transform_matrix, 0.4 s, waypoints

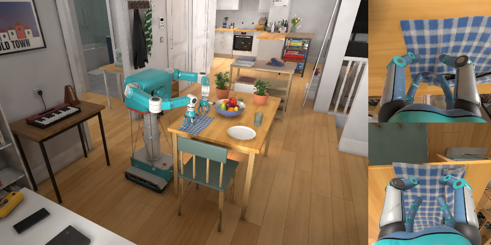R 500 -128 63, -6 0 -100, -71 70 4, 52, tips 0 -33 124, 33 0 124, 0 32 123, -32 0 123. L 499 126 62, -4 -1 -100, 72 -69 -2, 52, tips 0 33 123, 32 0 123, 0 -32 123, -33 0 123. Base. Camera 1305 -1604 931, -45 77 -45, 87 50 -1
right matrix: -0.697 -0.715 -0.059 0.500 -0.716 0.698 -0.003 -0.128 0.044 0.040 -0.998 0.063; gripper: 0.052; thumb: 0.000 -0.033 0.124; index: 0.033 0.000 0.124; middle: 0.000 0.032 0.123; ring: -0.032 0.000 0.123
left matrix: 0.688 0.725 -0.041 0.499 0.725 -0.689 -0.007 0.126 -0.033 -0.025 -0.999 0.062; gripper: 0.052; thumb: 0.000 0.033 0.123; index: 0.032 0.000 0.123; middle: 0.000 -0.032 0.123; ring: -0.033 0.000 0.123
base: 0.000 0.000 0.000

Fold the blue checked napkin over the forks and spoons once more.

right matrix: -0.645 -0.663 0.381 0.557 -0.716 0.698 0.003 -0.128 -0.267 -0.271 -0.925 0.052; gripper: 0.054; thumb: 0.000 -0.034 0.124; index: 0.034 0.000 0.123; middle: 0.000 0.034 0.123; ring: -0.034 0.000 0.123
left matrix: 0.632 0.673 0.384 0.556 0.727 -0.687 0.009 0.133 0.270 0.274 -0.923 0.050; gripper: 0.054; thumb: 0.000 0.034 0.123; index: 0.034 0.000 0.123; middle: 0.000 -0.034 0.123; ring: -0.034 0.000 0.123
base: 0.000 0.000 -0.001
